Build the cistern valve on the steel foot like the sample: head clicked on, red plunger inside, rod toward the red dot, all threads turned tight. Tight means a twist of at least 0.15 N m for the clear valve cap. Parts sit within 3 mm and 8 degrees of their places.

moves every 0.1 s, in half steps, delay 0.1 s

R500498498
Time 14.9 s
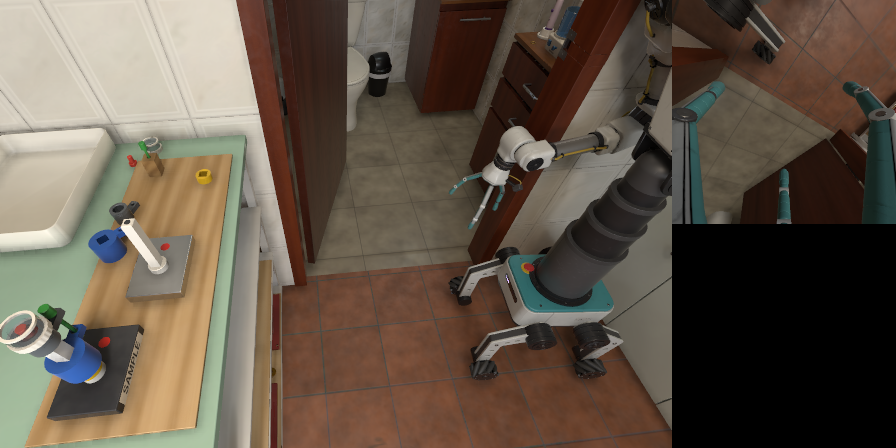C551 R619738463480598498404480482175t500404700i583548700m417548700e722649463

B501501500
B505504501
B511508501
R499498498 B517512502
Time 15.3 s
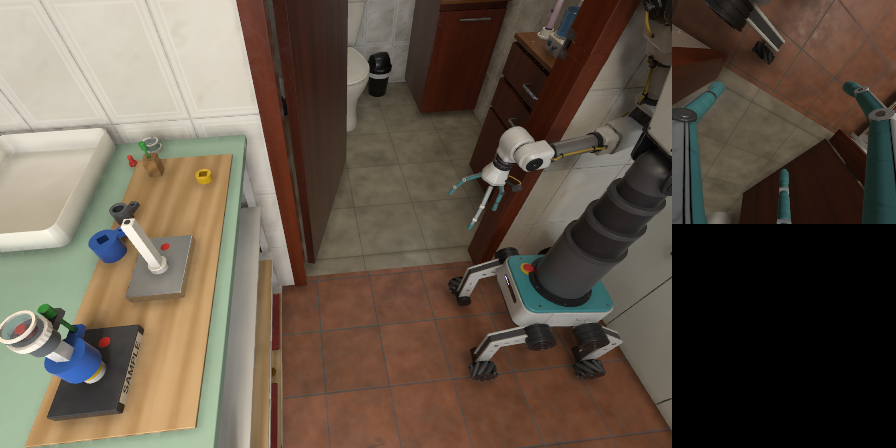C551 R617738461480598497404480482175t500404700i583548700m417548700e720649462

B523515503
B528518504
B533522504
B537525505
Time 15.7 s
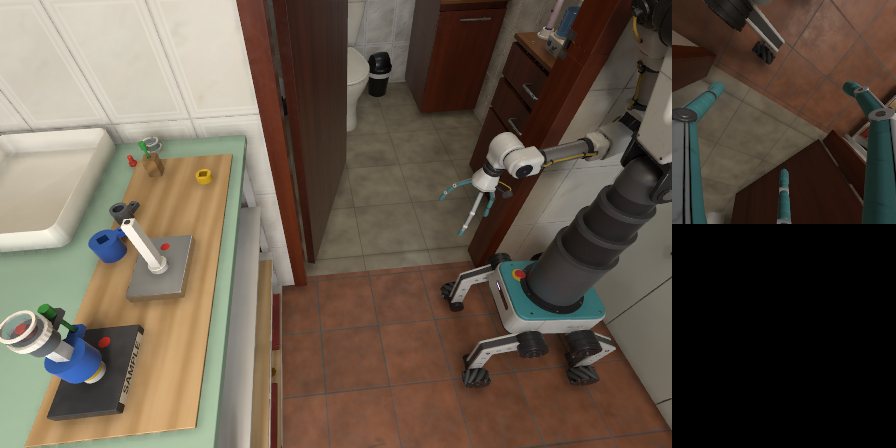C551 R606738454480598497404480481175t500404700i583548700m417548700e711649456

B541528505
B545531506
B549533506
B552535506
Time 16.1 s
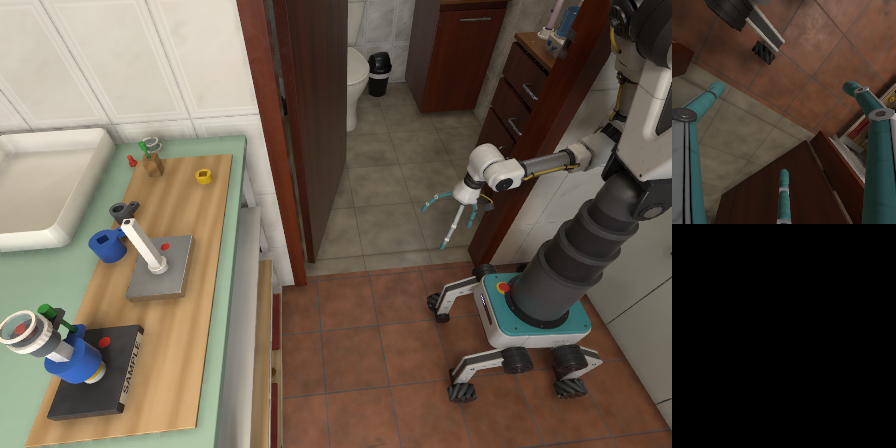C551 R587738440480598497404480479175t500404700i583548700m417548700e693649444

B555537507
B557539508
B559540508
B560541507
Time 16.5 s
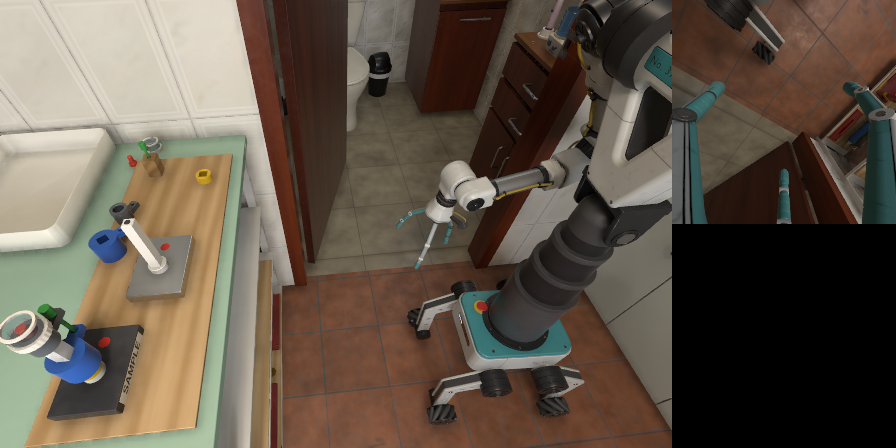C551 R563738421481598497405480477175t500404700i583548700m417548700e669649429

B560541507
B560541508
B560541508
B560541508
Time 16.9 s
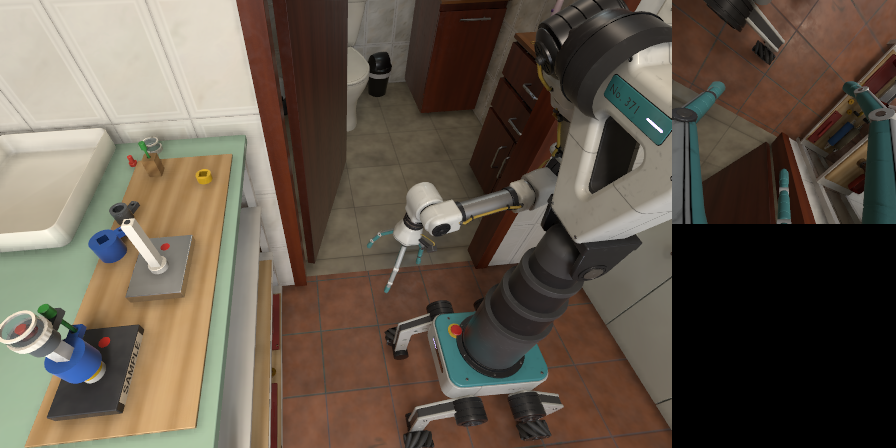C551 R536738400481598496405480475175t500404700i583548700m417548700e643649410

B558540508
B556539507
B554537507
B551534506
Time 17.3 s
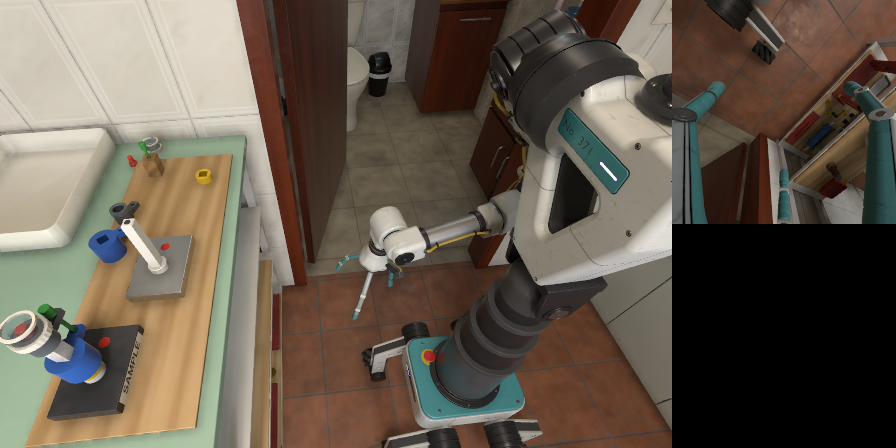C551 R512738379481598496406480473175t500404700i583548700m417548700e617649391

B548532506
B544530506
B540527505
B535524504
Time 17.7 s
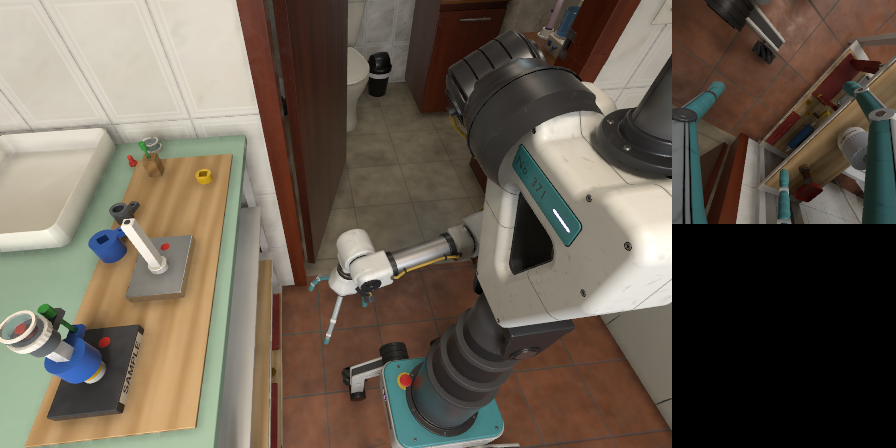C551 R492738362481598496406480471175t500404700i583548700m417548700e597649376

B531521504
B526518504
B521514503
B515510502
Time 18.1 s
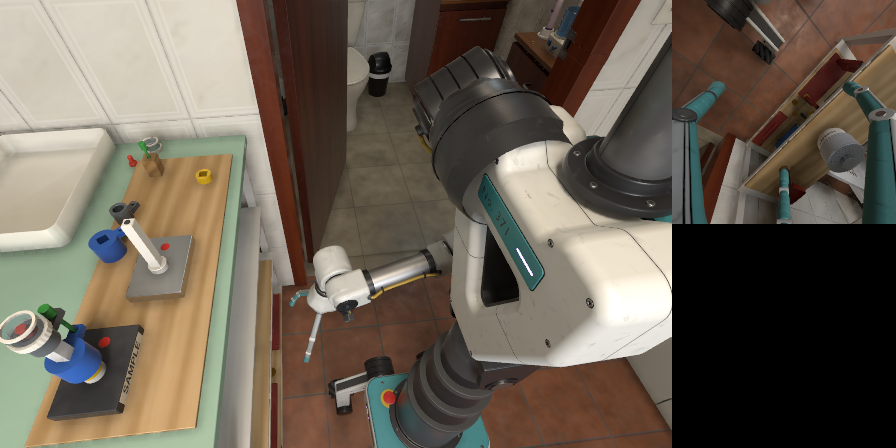C551 R480738351481598495407481470175t500404700i583548700m417548700e583649365

B509506501
B504503500
hold
hold
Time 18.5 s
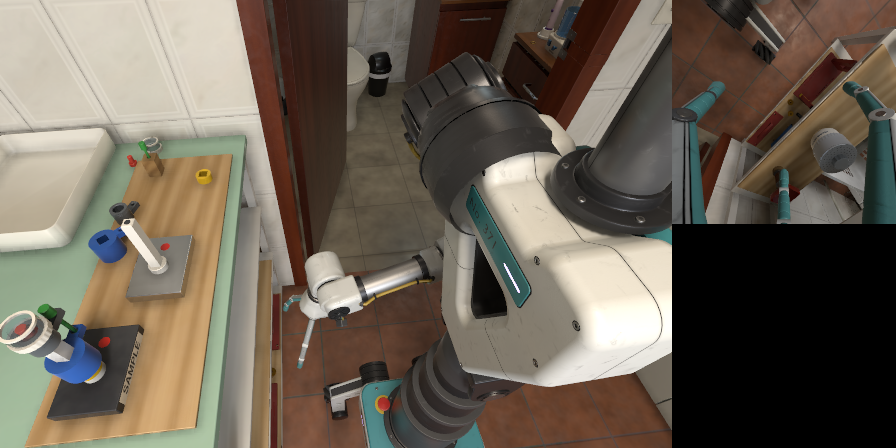C551 R477738348481598495407480470175t500404700i583548700m417548700e579649362

hold
hold
R500498500
R504500506500502500500
R509500516497508497500
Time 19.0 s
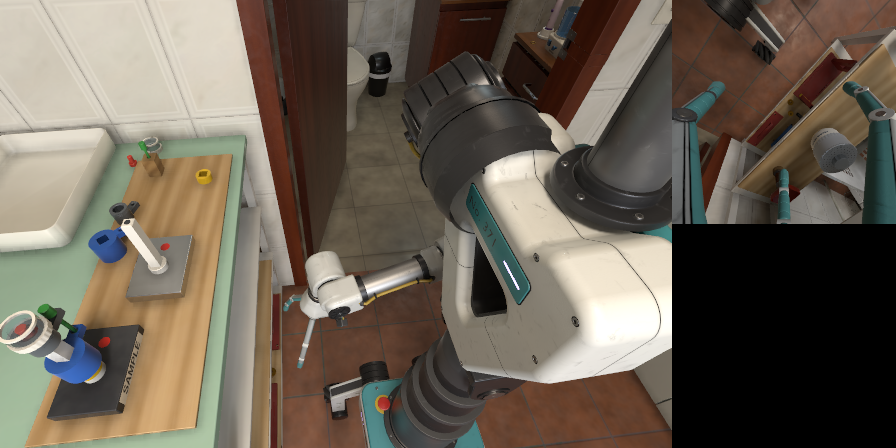C551 R477738348481598495407480470175t500404700i583548700m417548700e579649362

R517502530496514494500
R524502543493520491500e506492524
R531502559490526488500e508488535
R537498572486532486500e510484542
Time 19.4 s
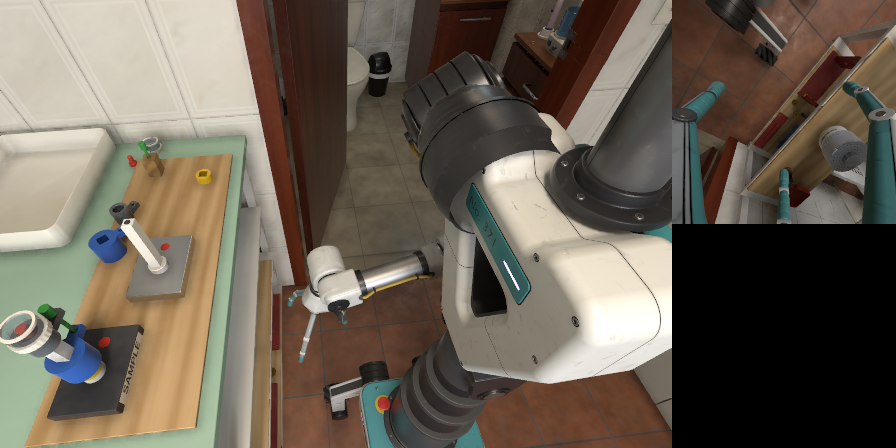C551 R479739352483598494404482477175t500404700i583548700m417548700e580648363

R540494581484536485500e513482545
R541486590482542485500e513478550
R543476595480546484500e514474554
R541462601478550483500e514470561
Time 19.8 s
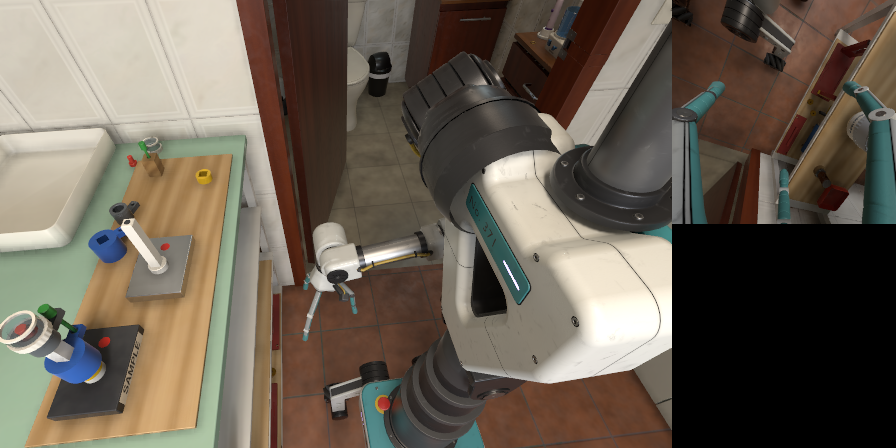C551 R486739366490599488401490499175t500404700i583548700m417548700e582645370

R537446601476552485500e515466563
R528430600475552486500e515460568
R522412596473552488500e514456571
R512394588471550491500e513452573
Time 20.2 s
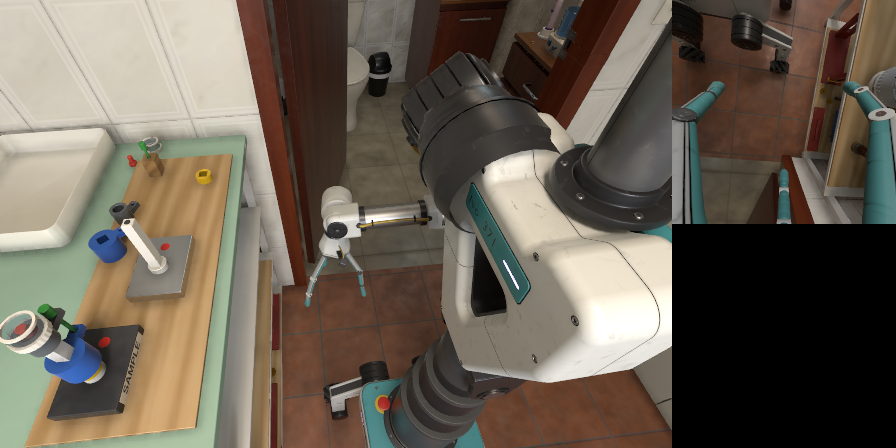C551 R493730383493597476405501530175t500404700i583548700m417548700e586639381

R502376580468546494500e510448574
R493358570467542496500e509442574
R486342559465538497500e504440574
R481328544464532499500e502438574
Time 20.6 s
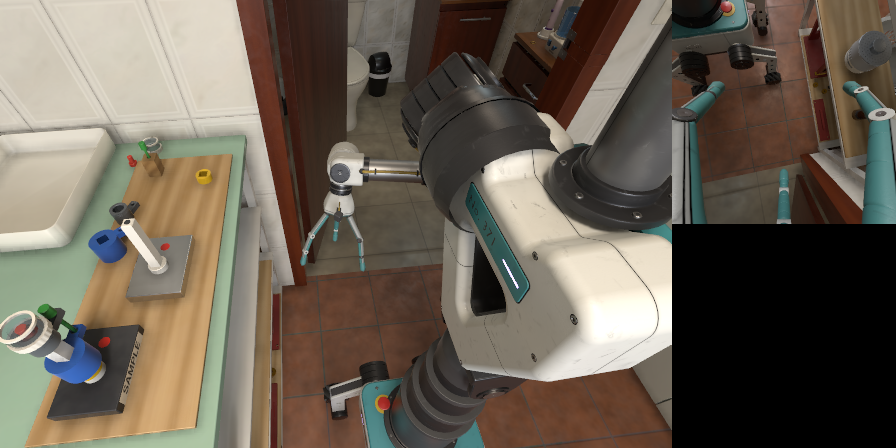C551 R494710397488592462417512555175t500404700i583548700m417548700e588630393

R481316529466524500500e501436571
R480308514465518502500e498434568
R481304499467510503500e493434564
R487304484468504501500e491438559
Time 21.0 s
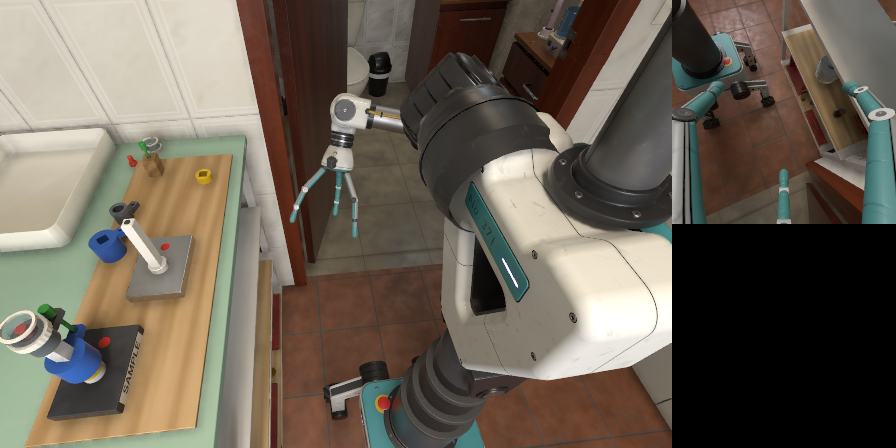C551 R490679402481582447428525564175t500404700i583548700m417548700e589619405

R493308472470498501500e488438555
R501316462470494500500e487440551
R511324455473490498500e487442546
R517336449475486497500e484446543
